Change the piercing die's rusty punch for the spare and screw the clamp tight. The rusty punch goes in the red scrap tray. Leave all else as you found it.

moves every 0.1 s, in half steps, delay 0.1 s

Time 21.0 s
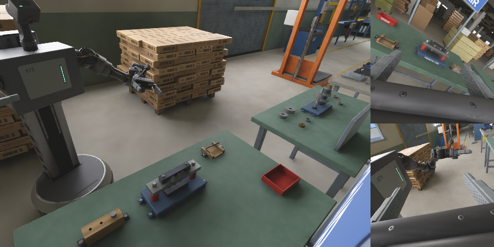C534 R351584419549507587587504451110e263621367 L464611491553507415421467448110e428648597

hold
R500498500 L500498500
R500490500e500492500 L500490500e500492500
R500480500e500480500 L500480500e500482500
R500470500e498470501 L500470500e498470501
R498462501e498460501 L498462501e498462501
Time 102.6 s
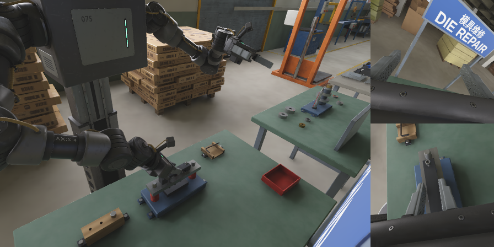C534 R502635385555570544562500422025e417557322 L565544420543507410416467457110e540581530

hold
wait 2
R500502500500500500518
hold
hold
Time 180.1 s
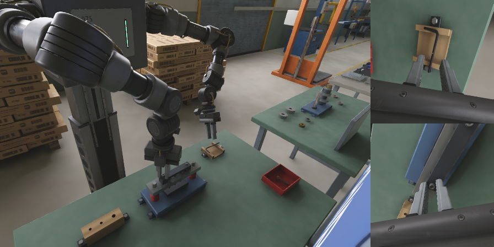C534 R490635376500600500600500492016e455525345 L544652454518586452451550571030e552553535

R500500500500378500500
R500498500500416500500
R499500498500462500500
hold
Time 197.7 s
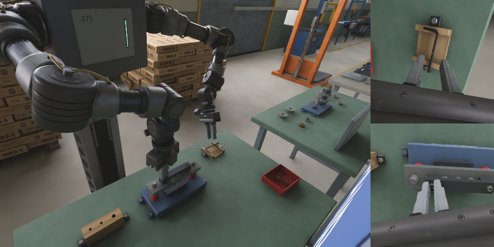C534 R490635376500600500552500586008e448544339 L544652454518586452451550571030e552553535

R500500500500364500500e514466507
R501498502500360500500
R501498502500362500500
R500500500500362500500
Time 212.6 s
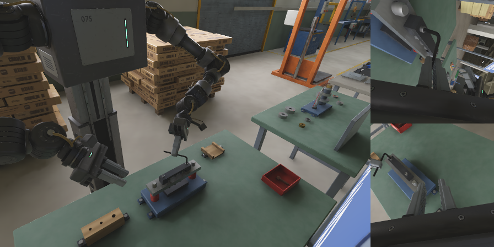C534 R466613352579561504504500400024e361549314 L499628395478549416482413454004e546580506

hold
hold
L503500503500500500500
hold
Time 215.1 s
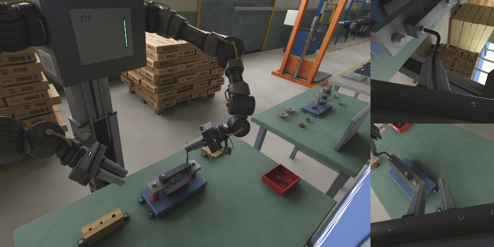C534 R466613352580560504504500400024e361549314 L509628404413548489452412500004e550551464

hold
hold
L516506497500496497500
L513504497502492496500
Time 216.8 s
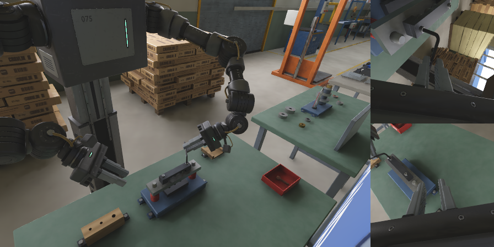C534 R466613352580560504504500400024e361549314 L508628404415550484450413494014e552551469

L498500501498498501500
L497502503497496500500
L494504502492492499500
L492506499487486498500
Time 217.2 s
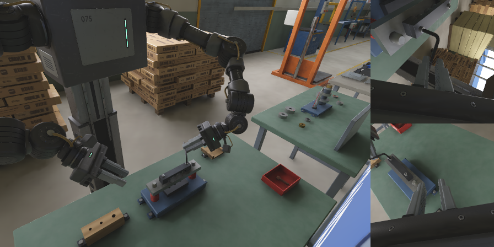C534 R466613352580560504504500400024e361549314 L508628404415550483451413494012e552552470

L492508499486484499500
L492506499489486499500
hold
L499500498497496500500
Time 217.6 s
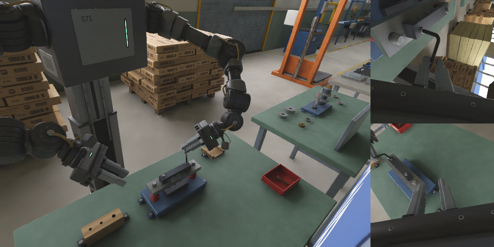C534 R466613352580560504505500400024e361549314 L507629404417549472450413497012e554556479

hold
hold
hold
L500500503500500500488
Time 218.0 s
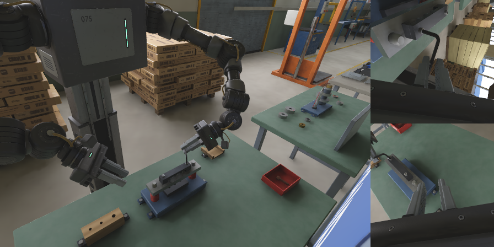C534 R466613352580560504504500400024e361549314 L506629404418548469450413497012e554556480

hold
hold
hold
hold
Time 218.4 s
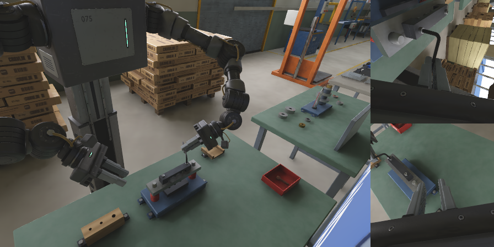C534 R466613352580560504504500400024e361549314 L506629404418548469450413497004e554556480

hold
L499494498508500501500
L500490497514500501500
L500484497513500502500
L499484498
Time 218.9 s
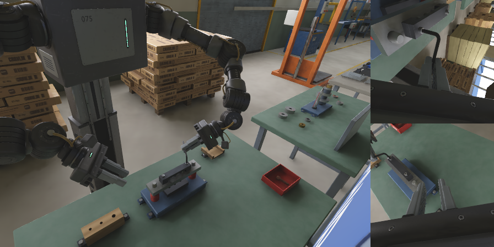C534 R466613352580560504504500400024e361549314 L506628403418550472450414492004e554555479

hold
hold
L501498502
R500500500
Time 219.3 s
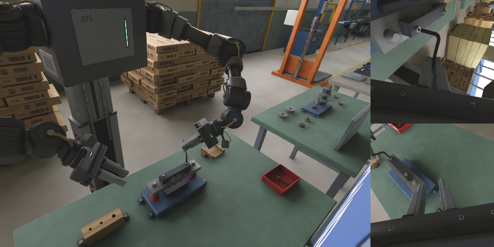C534 R466613352580560504504500400024e361549314 L506626404418549473451413491004e554554478

hold
hold
L493494495493500498500
L487488488483496496500
L471484470462488490500e505520546
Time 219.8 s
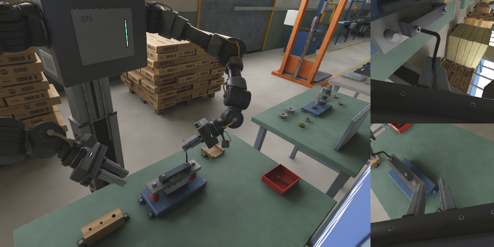C534 R466613352580560504504500400024e361549314 L506626403418549472451413492004e554554479

L457486453441474487500e499546569
L445486439430456489500e484584585
L442484433431438496500
L447484432443422504500
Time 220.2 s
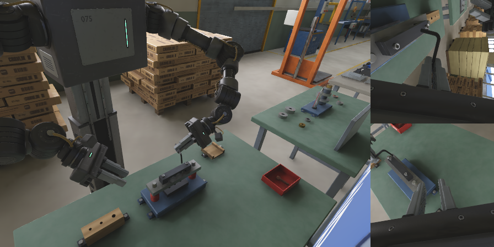C534 R466613352580560504504500400024e361549314 L499624395427542447444418512004e554562489

L455486436461412513500
L459490440481408524500
L461494446498406534500
L462500453514410541500e362632472
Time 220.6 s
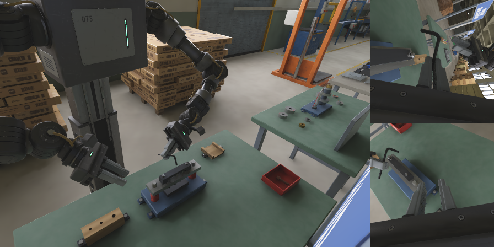C534 R466613352580560504504500400024e361549314 L489621383465519408444417505004e540588500

L464508462528416547500
L464512468537426552500
L464516473540440552500
L470518481534458542500
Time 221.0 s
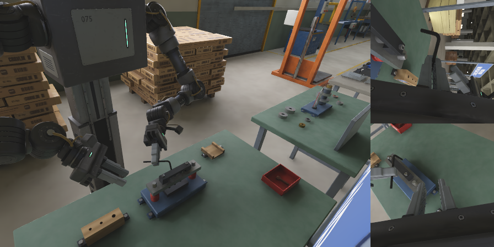C534 R466613352580560503504500400024e361549314 L483622375510529405476408469004e514610493

L480522489522474529500
L492520497510488512500
L497514500
hold
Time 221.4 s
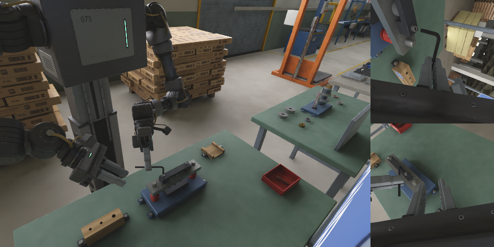C534 R466613352580560504504500400024e361549314 L478625372521547415503412452004e499615484

hold
hold
L500502500
L501504502498498501500
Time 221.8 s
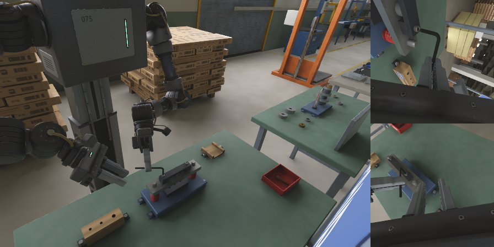C534 R466613352580560504504500400024e361549314 L478626372521548415504412452004e498615484

L501506502
L500506503
L498506501
L500506500
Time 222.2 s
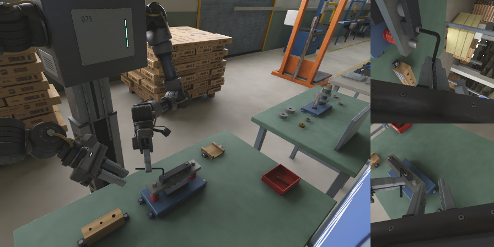C534 R466613352580560504504500400024e361549314 L479627372522547415505412453004e498616484

hold
hold
hold
L498502504500514500500
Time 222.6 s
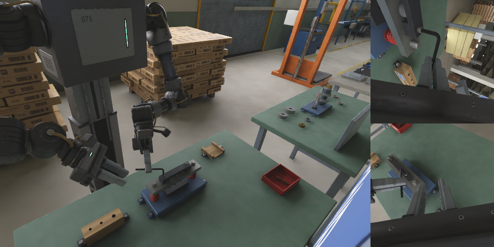C534 R466613352580560503504500400024e361549314 L479628372522547415504412453004e498616484

L496504511500528500500
L497506515500538500500
L499504520498540501500e595456534
L500504518500540500500
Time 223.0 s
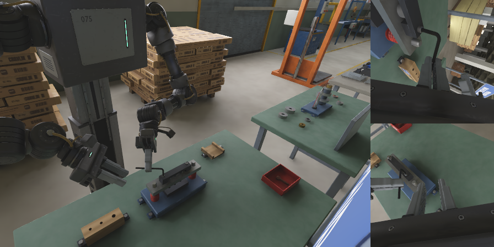C534 R466613352580560504504500400024e361549314 L478628374507547412496412453004e507613489

L503504519503538500500
L504504517503536500500
L504504517503538500500
L507504518503538500500
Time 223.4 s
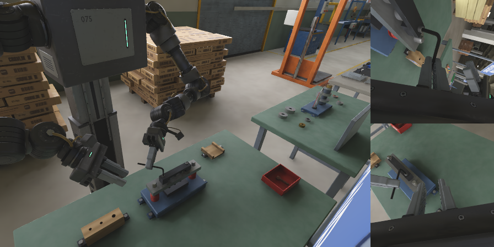C534 R466613352580560504504500400024e361549314 L478628377484546413484412456004e523603493

L507504518503536500500
L508504512502522499500
L505504506502510499500
hold
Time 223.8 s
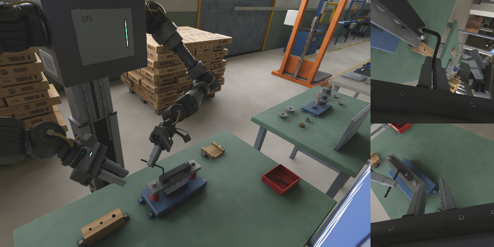C534 R466613352580560503504500400024e360549314 L479628380467546418476412460004e533595493

hold
hold
L505504506501514502500
L509506511501530502500
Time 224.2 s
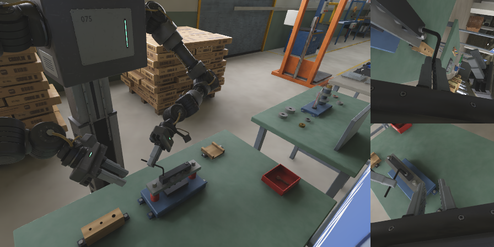C534 R466613352580560503504500400024e361549314 L479628380467547418475412460004e533595493

L512508516503542500500
L514508517502544499500
L516506515503544500500
L516504512503540500500
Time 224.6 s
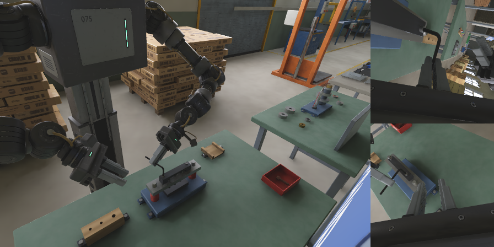C534 R466613352580560503504500400024e361549314 L480629383446546430466412468005e539588491

L512502508502526499500
hold
L506504500502502499500
hold
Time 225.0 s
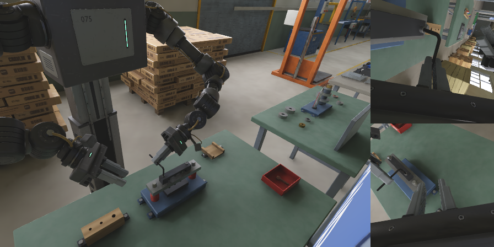C534 R466613352580560504504500400024e361549314 L481629385436546439461412474004e542583486

hold
L511504504502514499500
L518506508502528499500
L522506510502536499500
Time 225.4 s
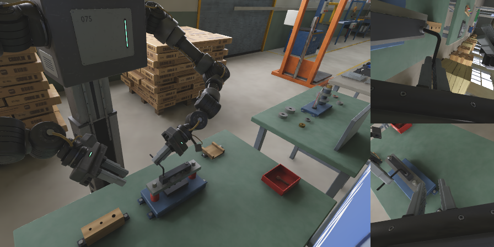C534 R466613352580560503504500400024e361549314 L482629385432547443459412476004e543582485

L523506509502536499500
L525506507502536499500
L527506506502538499500
L528506505503538497500
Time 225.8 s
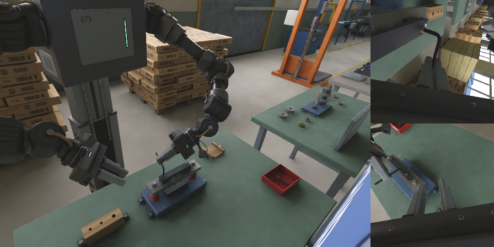C534 R466613352580560503504500400024e361549314 L484629387420546462455411488004e544575475

L528506502503536497500
L530506501503536497500
L530508501502536496500
L530508498502536496500
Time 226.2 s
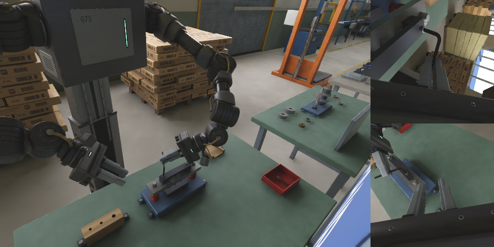C534 R466613352580560503504500400024e361549314 L487629388412545483454411499004e542565459

L530508495502534496500
L526506493502522496500
hold
L518506493499500496500
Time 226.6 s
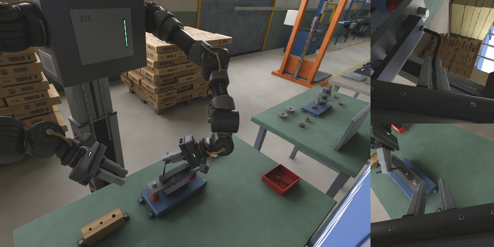C534 R466613352580560503504500400024e361549314 L490629388411546501455411508004e533557441

hold
hold
L512504492502496496500
L508502493505492493500
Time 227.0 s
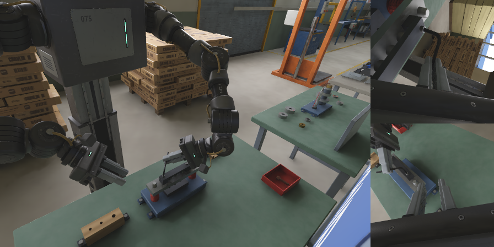C534 R466612352580560503504500400024e361549314 L490629389411546502455411509004e532556440

L499498493508490493500
L493496495510488494500
L490496495509488495500
L489496496
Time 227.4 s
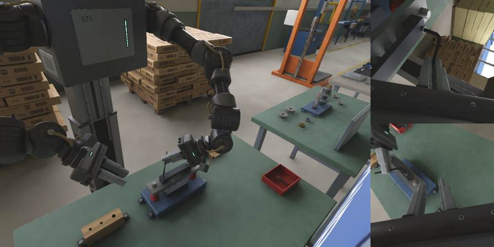C534 R467613352580560504505500400024e361549314 L489628388413549499451413501004e535556443

L493496498502496499500
hold
hold
L499500498
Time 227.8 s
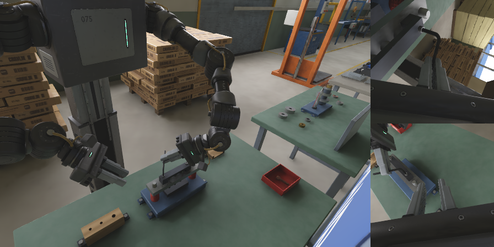C534 R466613352580560504504500400024e361549314 L488628388413550498450413498004e536557446

hold
L499498498
L499494498
L499492498
L499490498500500500500
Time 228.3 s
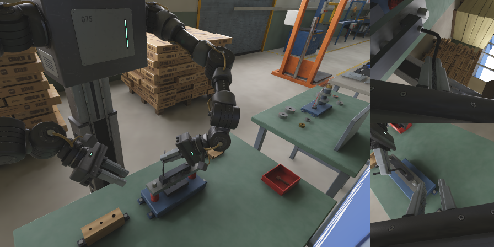C534 R466613352580560504504500400024e361549314 L488627388413550498450413498004e536557446

L500492500
hold
hold
hold
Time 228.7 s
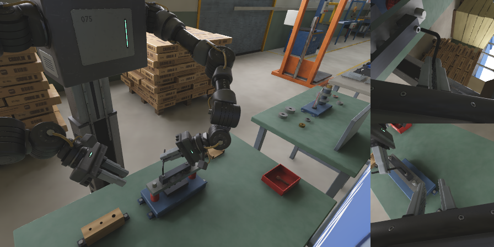C534 R466613352580560504504500400024e361549314 L488626388413550498450413498004e537556446

L486502499500470500500
L474500494500442500500
L472496490500420500500
L478492484498416501500
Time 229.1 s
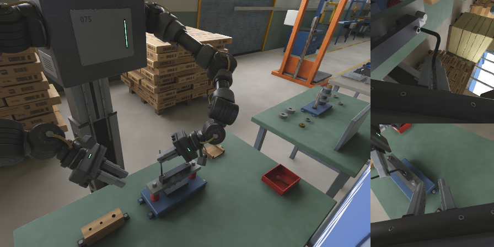C534 R466613351580560504504500400024e361549314 L484627387416551479451414487004e542564457

L479494479498416501500e498588629
L478494471498416501500
L480494467498416501500
L484494469498418501500
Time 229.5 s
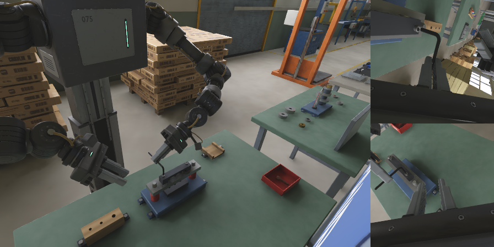C534 R466613352580560504505500400024e361549314 L480626383439550439464414464004e543581482

L490496477498432501500
L493498485500448500500
L498502491500470500500
L498506494
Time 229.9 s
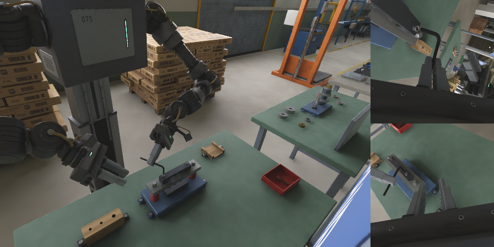C534 R466613352580560503504500400024e361549314 L478625379468550420481413453004e534593489

hold
hold
L500500503
hold
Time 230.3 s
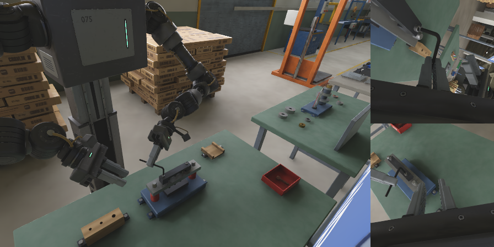C534 R466613352580560504504500400024e361549314 L478626378470550419483413453004e532596490

hold
L500502500502498499500
L500504500503496497500
L500506500
